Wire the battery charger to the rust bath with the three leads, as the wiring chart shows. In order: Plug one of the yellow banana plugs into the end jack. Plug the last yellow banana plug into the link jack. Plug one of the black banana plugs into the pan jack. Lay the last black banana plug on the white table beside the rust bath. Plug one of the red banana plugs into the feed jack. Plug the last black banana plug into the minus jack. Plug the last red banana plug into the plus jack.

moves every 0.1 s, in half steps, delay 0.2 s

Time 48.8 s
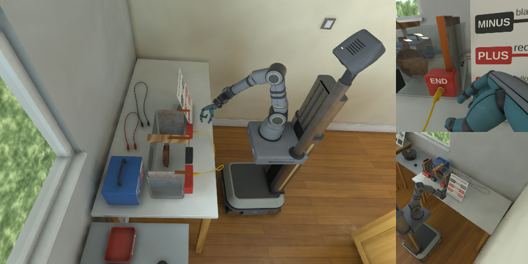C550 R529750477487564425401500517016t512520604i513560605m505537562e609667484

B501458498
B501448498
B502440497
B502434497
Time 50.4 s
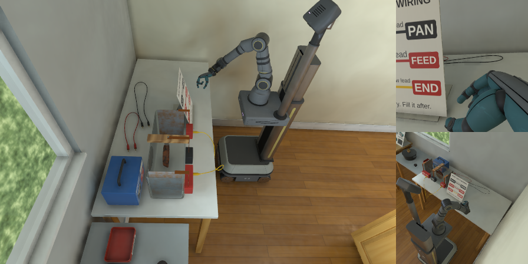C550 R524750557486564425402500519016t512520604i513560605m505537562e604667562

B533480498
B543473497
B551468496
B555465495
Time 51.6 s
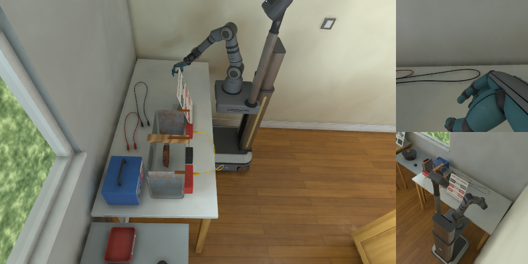C550 R479750587484564425402500521016t512520604i513560605m505537562e560667590

hold
hold
R482504503500502500500t500501500
R462508508500506500500t501503500i500497500
R433516512498510500500t502516496i502484496m500500498
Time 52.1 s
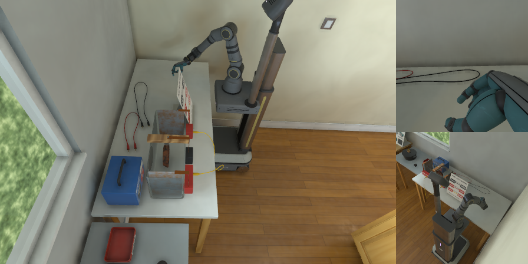C550 R479750587484564425402500521016t512520604i513560605m505537562e560667590

R409522517498514500500t501500500i500499500m500500501
R393526518498518500500t501512497i501489497m500500499
R383528520498520500500t499493502i498507502m500500501
R377528521498522500500
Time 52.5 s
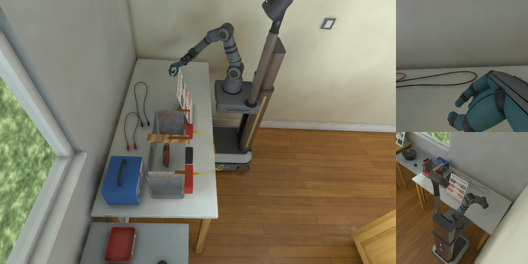C550 R468753589480564425403500526005t514527603i514552604m505536562e551671592

R375528521498522500500
R375530521498522502500
R375530523498522502500i500501500
R375530523498520502500
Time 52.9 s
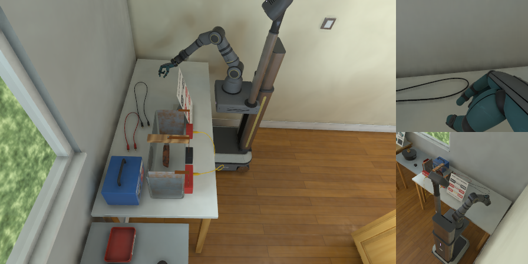C550 R446758592471563428408502538012t513522604i512557605m505537562e539680594

R377528523500520500500
R383526520500520500500
R393524518500520502500
R413518515498516502500
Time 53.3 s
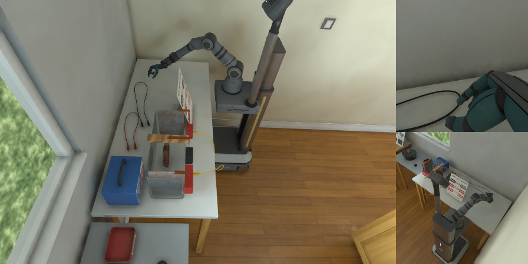C550 R428762595465562430411502546013t513521604i513557605m505537562e528693595

R435514513498512502500
R462506508500508502500
hold
hold
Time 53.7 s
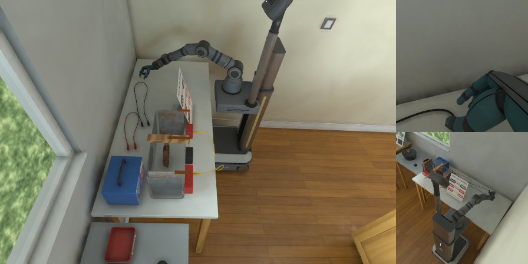C550 R414766597460562432415503553013t513521604i513557605m505537562e522704594

R498498502
hold
hold
R490504491t500501500i500499500
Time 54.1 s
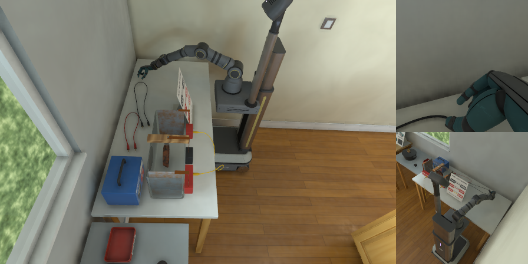C550 R412766598458562433416502554013t513521604i513557605m505537562e522704594

R481510481
R470520470500498500500
R468526468
R473532475500498500500
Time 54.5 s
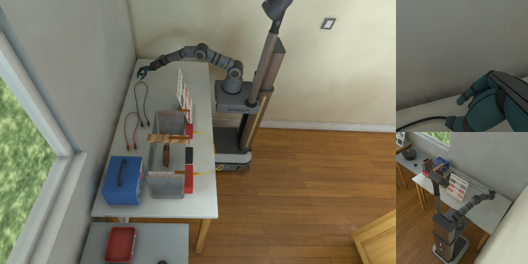C550 R409768595458562433416502554012t513522604i513557605m505537562e520707593

R483532485
R490532491
R496526498
R498516498
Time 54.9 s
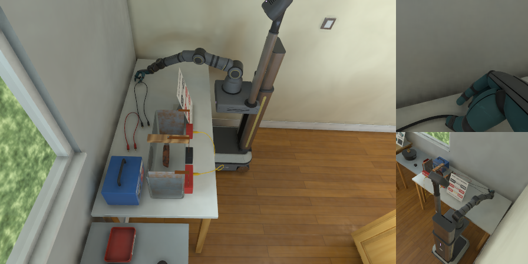C550 R406773592459562433415502553012t513522604i513557605m505537562e518714592

R500508500
hold
Rt500502500i500498500
Rt500504500i500496500
hold
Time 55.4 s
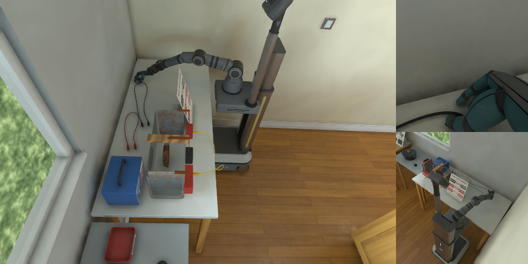C550 R406774592458561433416501554011t513522604i513556605m505537562e518716592

Rt499504500i499495500
Rt499504500i500495500
Rt499504500i500494500
R502508498t500504500i501492499
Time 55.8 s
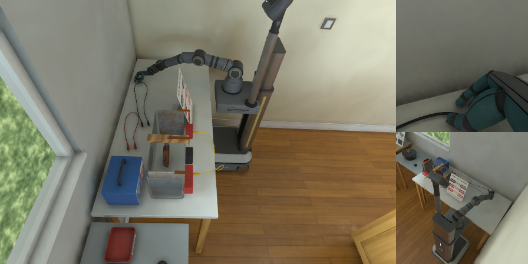C550 R406774592458561433416501554005t513527605i513553606m505537562e518716592

Rt499505500i500492499
Rt499505500i500493499
Rt498505500i500494500
Rt499506499
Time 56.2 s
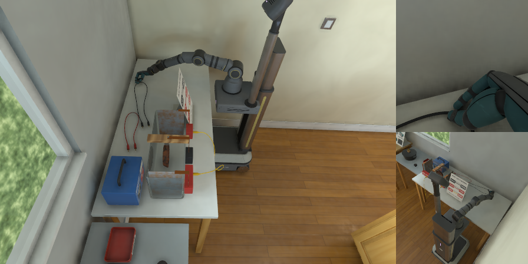C550 R406774592458561433416501554000t514532605i514546606m505537562e518716592

Rt499506499i501494498
Rt498506499i501494498
hold
Rt497507499i500498499
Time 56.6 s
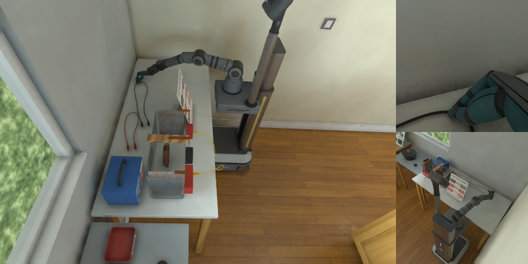C550 R406774592458561433416502554000t515534605i514541605m505537562e518716592

Rt499510496i502490496m500500499
Rt499518492i503483492m500500497
Rt500524489i504477488
Rm500500497
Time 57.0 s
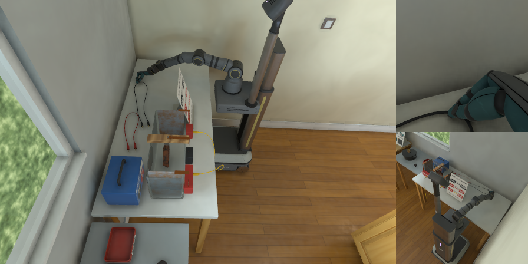C550 R406774592458561433416502554000t516533606i515540605m505537560e518716592

Rm500500497
hold
Rm500500497
hold
Rm500500498
Rm500500498
R506502508
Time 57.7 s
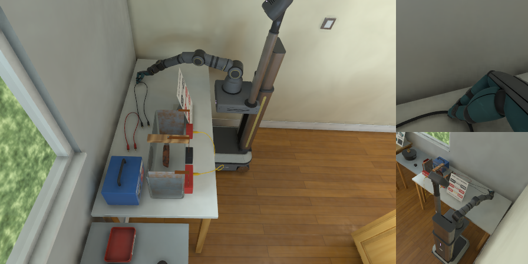C550 R406774592458561433416502554000t515534606i515540605m505537555e518716592

R517498527m500501498
R531496552502502498500
R546496577502506498500
R553496589504508498500t500522491i504482491
R557498595504508498500t499515494i502487494
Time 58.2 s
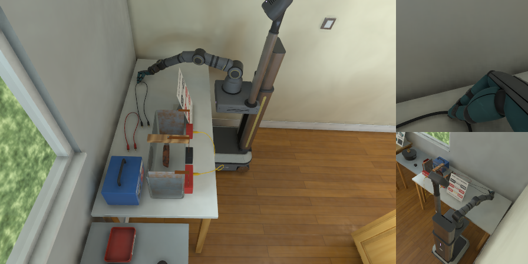C550 R409774597458562433416502554000t515533606i515540604m505538553e519712595

R559498597504506498500t499513495i502489495
R559500597504506498500
R563498596502506498500
R565500592504506498500t500515495i502488495
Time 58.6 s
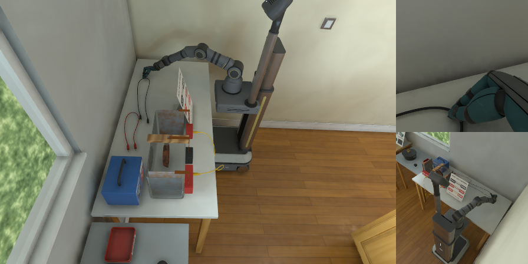C550 R419774614456564437419501558000t514533605i515540605m505538553e523706601

R571500588504506498500t499514495
R576498584504508498500i502488495
R582500578502508496500
R586500573502508496500t500516494i502487494
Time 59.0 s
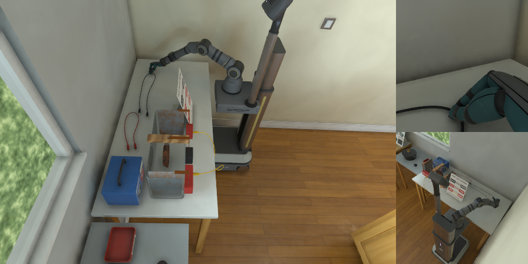C550 R428774627454565440421500561000t514533605i514540605m505538553e527701606

R591500567504506496500t500514495i500488495
R595500559504506498500t501516494i501486493
R599500551504506498500t501518493i501484492
R604500544502506496500t501520492i502482491
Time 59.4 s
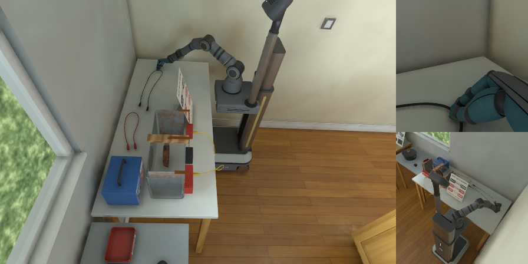C550 R442774640452567443423500564000t513534605i516540605m505538553e533695610

R606500536502506496500t502522491i504480490
R609500530502506496500t502524489i504478488
R611500522504506496500
R611500516
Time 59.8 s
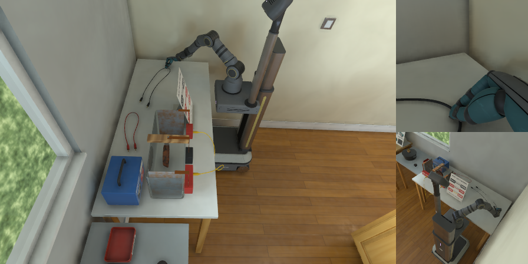C550 R459774647451569446426500567000t513533605i515539604m505538553e539689612

R614500510502504496500i504480489
R612502506502504496500
R614502504502506496500
R612502502502506496500
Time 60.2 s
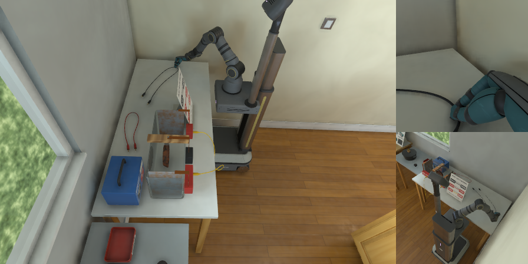C550 R478773650450570449428500570000t511534605i515539604m505538553e546683612

R614502502502504496500
R612502504502504494500
R612504504502504494500
R612504504502504496500t505523490
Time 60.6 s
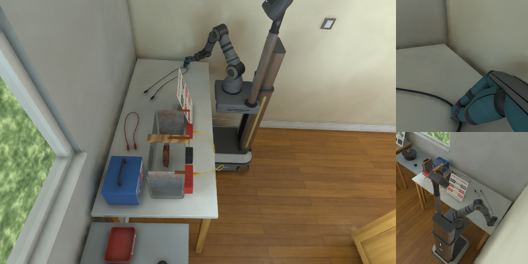C550 R496773651450572452431500572000t510534605i515538604m505538553e553678612

R602504503502504496500
R584504503
R558504501
R532504502500500498500
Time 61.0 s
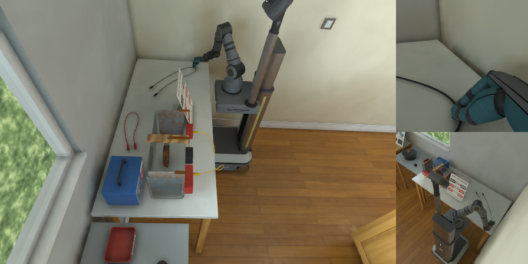C550 R514773652449573455433500574000t509536604i515538604m505538553e558675612

R514504501500500498500
hold
hold
hold
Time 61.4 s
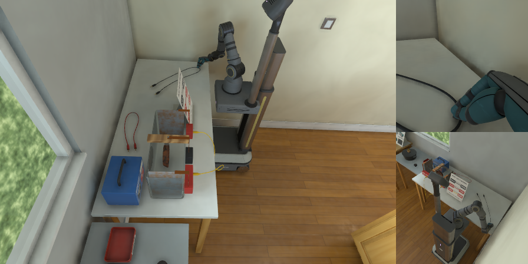C550 R520773652450574455433500575000t508537604i515538604m505538553e560675612

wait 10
R500500500500500500500
hold
hold
hold
R496500502t507514494i502490494
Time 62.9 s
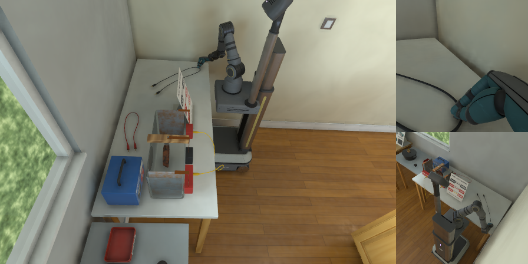C550 R520773652450574455433500575000t507541602i516532601m505538553e560675612

Ri502490494
Rt507512495i502491494
Rt506504498i500498498m500500502
Rt505490502i498514504m500499506
Rt505481503i497524505
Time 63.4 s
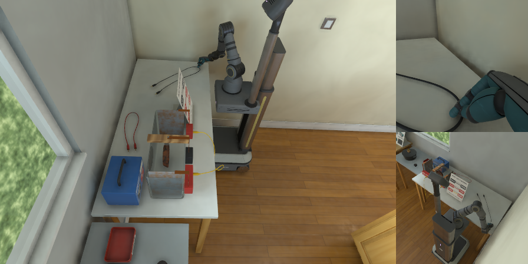C550 R520773652450574455433500575000t508543602i516531600m505538553e560675612

Rt504481503i496523505m500499507
hold
Rt503490501m500500502
Rt501497500m500500501
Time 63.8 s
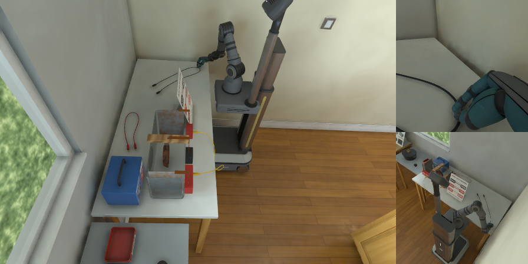C550 R520773652450574455433500575002t511528604i514551605m505537560e560675612

hold
hold
R498496500t500498501i500503500
R496480500500500498500t500496501i500505500
R490466495t500496500
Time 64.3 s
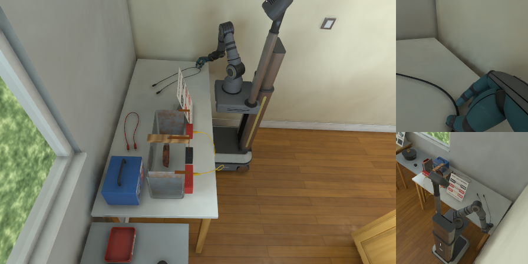C550 R520773652450574455433500575011t513523604i513556606m505537562e560675612

R469462478498498496500
R444472457496498494500
R422494432496496492500
R410510415496496494500
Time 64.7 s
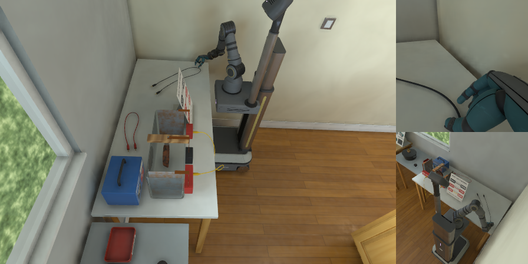C550 R516768649451575454433502574016t512519604i513560606m505537562e561671607

R407514401496494496500
R410506393496494500500
R412498389498494504500
R416494387500496508500
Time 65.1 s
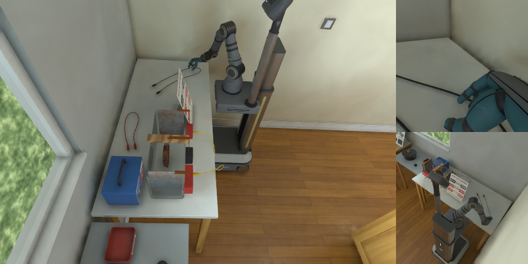C550 R500769632455575451431505572017t512519604i513560606m505537562e560669600

R416492387499496510500
R416490387499496510500
R416490389500496508500
R416488389502496508500
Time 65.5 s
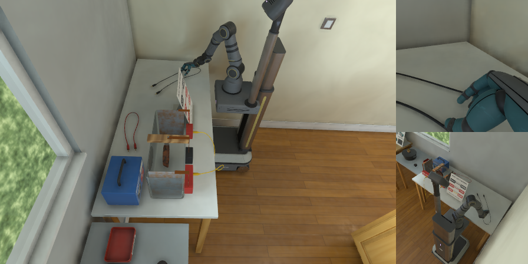C550 R488768615453573450429502570017t512519604i513560606m505537562e558668594

R416488389502496506500
R414488389502494506500
R414488389500494504500
R416488391498494504500
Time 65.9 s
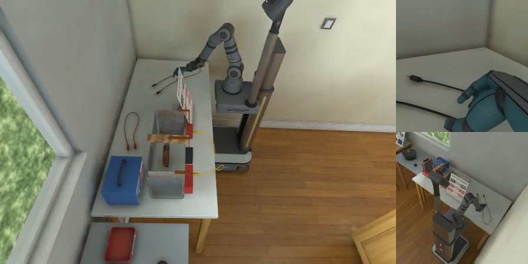C550 R474766597451571449427499569017t512519604i513560606m505537562e555668588

R422490394496494504500
R431494402494496504500
R446498419492496502500
R461500440492496502500
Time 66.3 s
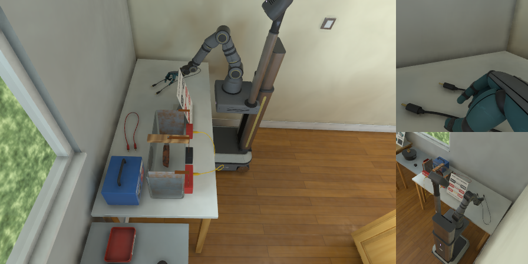C550 R460764577452569446425499566017t512519604i513560606m505537562e550671583

R478502467
hold
hold
hold
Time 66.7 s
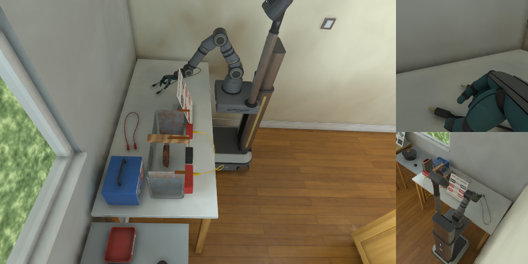C550 R456765571453567443424501565017t512519604i513560606m505537562e546672581

hold
hold
hold
R502500502
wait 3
R496500500t500501500i500498500
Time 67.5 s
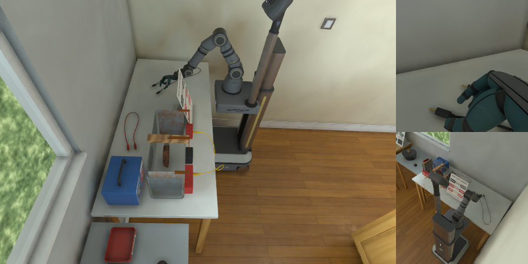C550 R456765571452567443424501565017t512519604i513560606m505537562e546672581

R482510493500502500500t500503500i500496499
R467520486498502498500t501508499i501491498m500500499
R457534482498504498500t500501500i500499500m500500501
R459542482i500502500m500500501
R471544486498502500500
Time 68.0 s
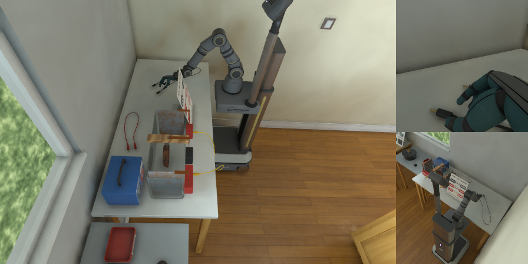C550 R453767570452567443424501565009t513523604i513554604m506537562e543675580

R484538493i500502500
R494526498
hold
hold
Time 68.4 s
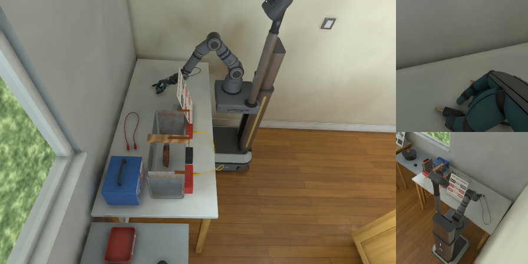C550 R448774568452567443425502566013t513521604i513557605m506537563e537680579

Rt499503500i499499500
Rt499505500i499497500
hold
Rt500505500i500497500
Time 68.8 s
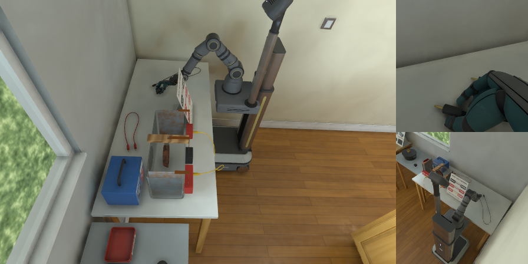C550 R448774568452567443425502566011t513523604i513557605m506537563e536680579

Rt500504500i500496500
Rt500504500i500496500
Rt499504500i500495500
Rt499504500i500495500
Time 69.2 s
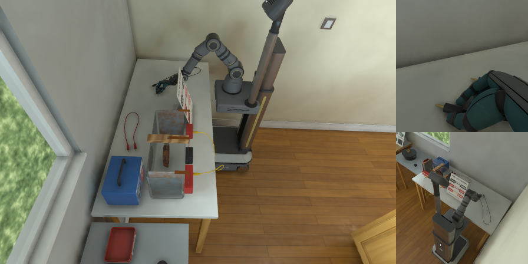C550 R448774568451566443425502566005t513528605i513555606m506537563e536680579

Rt499505500i500494500
Rt500504498i500494498
Rt501514494i502484494m500500498
Rt502523490i504476489m500500497
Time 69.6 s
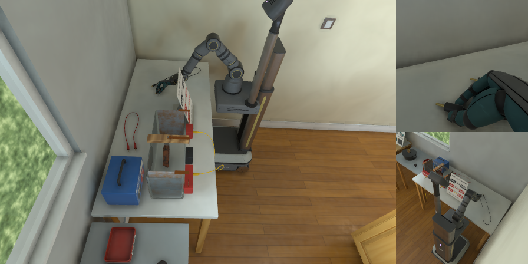C550 R448774568451566443425502566002t513530605i513553606m506537563e536680579

Rt503526488i505474488
R502502498m500500497
R502500498
Rm500500497
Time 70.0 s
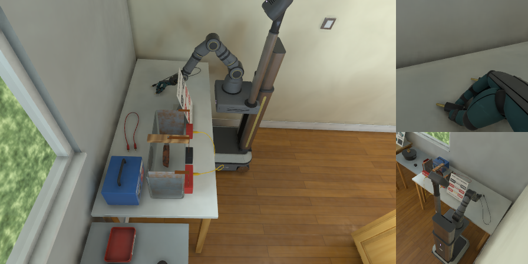C550 R448774568451567443425502566000t513531604i513551605m506537559e536680579

hold
R500500500
Rm500500497
hold
Rt502522490i504477489
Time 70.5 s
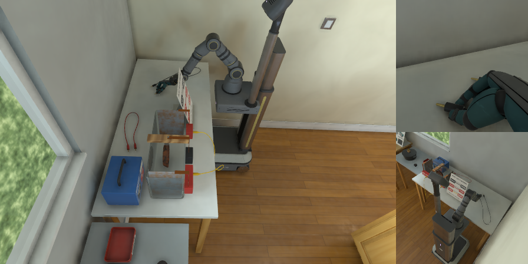C550 R448774568452567443425502566000t513531604i513551605m506537556e537680579

R500490502t501514495i503484494m500500498
R500474502t501511496i502488496
R502448502m500501498
R508428500
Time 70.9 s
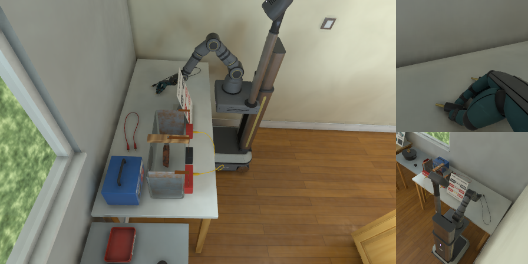C550 R448773568452567443425502566001t513531604i514552605m506537553e537679579

R528416503498496504500
R556414507498492506500
R576418510496490508500
R584426508496488508500t502514495i502485495
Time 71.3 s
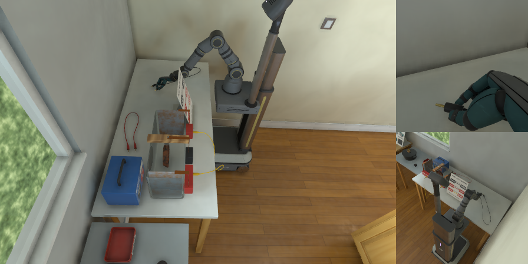C550 R451762568452566443425502566002t513531604i514552605m506538552e547672581

R576438508496488506500t502517493i502483493m500500501
R560452507496490504500t502519492i503480492
R538468504t503522490i504478490
R520484501498496502500t503524489i505476489
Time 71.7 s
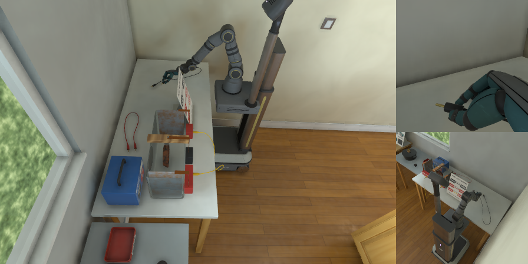C550 R465749570453563438420500560001t513531604i513551605m506538553e562665583

Rt502517493i503482493
Rt501511497i501488496m500500499
Rt502511496
hold
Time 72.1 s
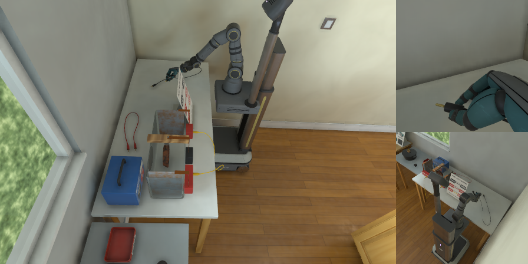C550 R467747570453562437419499559001t513531604i514551605m506538553e566664582

hold
B497500500
B489501500
B475503500
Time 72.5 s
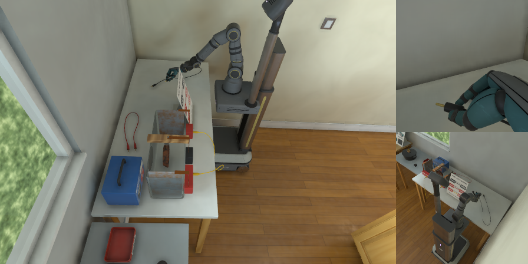C550 R467747570453562437419499559002t513530604i513551605m506538552e566664582

B461505500
B449507500
B440507500
B435508499
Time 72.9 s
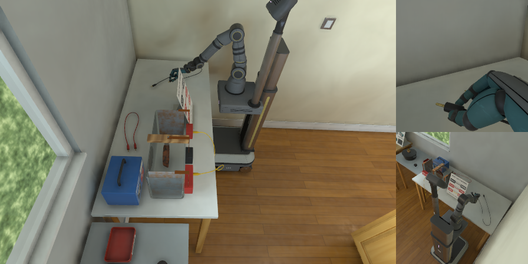C550 R478747568453562437419500559002t513530604i513551605m506538552e580664581

B433508499
B435508500
B440507500
B449506500
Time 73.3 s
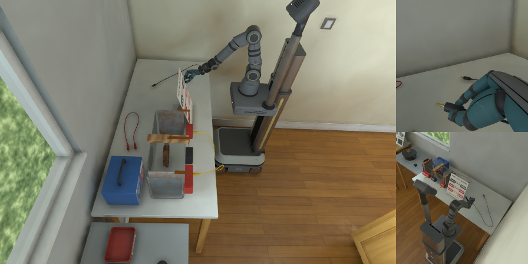C550 R507747565453562437419499559002t513530604i513551605m506538552e606664578

B460505500
B473504500
hold
B497504500
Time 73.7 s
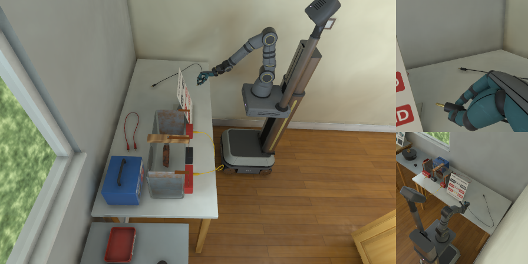C550 R525747563453561437419499559002t513530604i513551605m506538552e623664575

B501511500
B501521500
B500530501
B500539501
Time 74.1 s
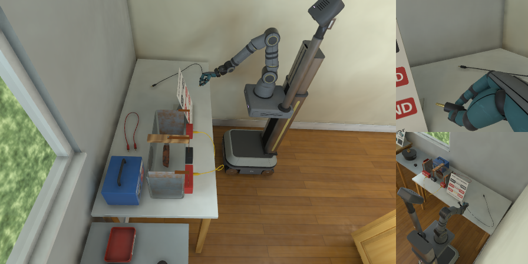C550 R525747559453561437419500559002t513530604i513551605m506538552e623664571

B500546501
B500553501
B500560501
B500566501
